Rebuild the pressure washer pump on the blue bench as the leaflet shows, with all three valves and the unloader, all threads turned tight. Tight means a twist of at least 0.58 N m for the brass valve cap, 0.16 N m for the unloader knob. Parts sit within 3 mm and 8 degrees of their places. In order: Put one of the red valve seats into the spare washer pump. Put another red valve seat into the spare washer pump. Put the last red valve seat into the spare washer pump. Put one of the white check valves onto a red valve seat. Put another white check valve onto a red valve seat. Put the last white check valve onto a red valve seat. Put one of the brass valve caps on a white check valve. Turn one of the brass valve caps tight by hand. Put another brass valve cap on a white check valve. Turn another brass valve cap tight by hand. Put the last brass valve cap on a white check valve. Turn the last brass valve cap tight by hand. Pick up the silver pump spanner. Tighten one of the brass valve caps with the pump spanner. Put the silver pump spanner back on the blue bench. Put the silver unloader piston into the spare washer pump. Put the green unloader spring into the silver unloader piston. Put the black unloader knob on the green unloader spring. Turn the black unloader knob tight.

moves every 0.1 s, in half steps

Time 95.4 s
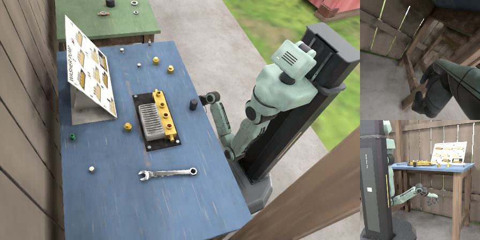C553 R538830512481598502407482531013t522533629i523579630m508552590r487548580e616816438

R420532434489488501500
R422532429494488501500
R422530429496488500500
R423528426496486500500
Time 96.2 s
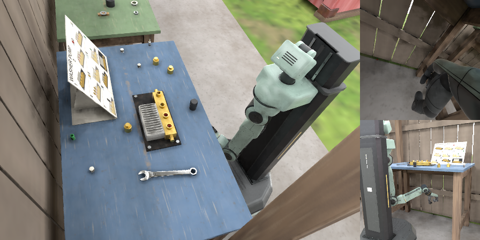C553 R504843480486599492402487514013t522533629i523579630m508552590r487549580e611816440

R427526421500486500500
R429526420502486499500
R427526421502486499500
R428526419502486499500
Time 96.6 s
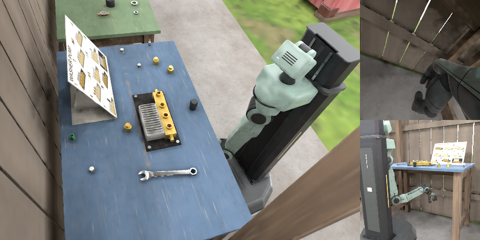C553 R488849463489599492401490503013t522533629i523579630m508552590r487549580e603815441

R430526418503486501500
R431526419504486500500
R431526417504486498500
R433526416502484499500
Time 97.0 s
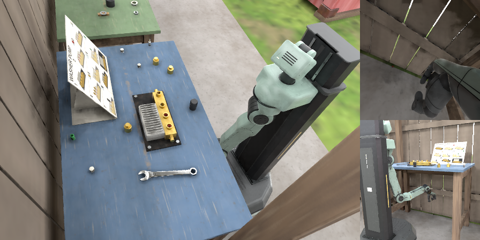C553 R473855445492600494401492492013t522533629i523579630m508552590r487549580e591813440

R435526415502484499500
R438526413504486498500
R441526409504486498500
R447526408505484497500
